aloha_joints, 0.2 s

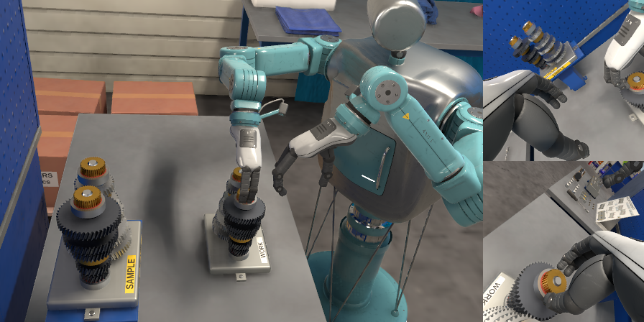R joints 103 11 -74 74 81 -69 7, 594 47 211, 1 0 -100, 57 82 0, 40, tips 15 19 124, 21 74 125, 4 74 125. L joints 103 35 -49 89 70 -98 25, 593 196 328, 0 0 -100, -94 34 0, 70, tips 15 -4 124, 21 -89 125, 4 -89 125. Torso joints 219. Base. Camera 1175 693 879, -54 -62 -57, -79 60 10
[1.796, 0.617, -0.864, 1.547, 1.223, -1.718, 0.440, 0.73, 0.015, -0.004, 0.124, 0.021, -0.089, 0.125, 0.004, -0.089, 0.125, 1.798, 0.193, -1.289, 1.287, 1.419, -1.208, 0.127, 0.42, 0.015, 0.019, 0.124, 0.021, 0.074, 0.125, 0.004, 0.074, 0.125, 0.219, 0.000, 0.000, 0.000]

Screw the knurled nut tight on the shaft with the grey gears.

[1.796, 0.617, -0.864, 1.547, 1.223, -1.718, 0.439, 0.73, 0.015, -0.004, 0.125, 0.021, -0.089, 0.125, 0.004, -0.089, 0.125, 1.792, 0.193, -1.291, 1.286, 1.416, -1.204, 0.126, 0.34, 0.015, 0.023, 0.124, 0.021, 0.069, 0.125, 0.004, 0.069, 0.125, 0.219, 0.000, 0.000, 0.000]
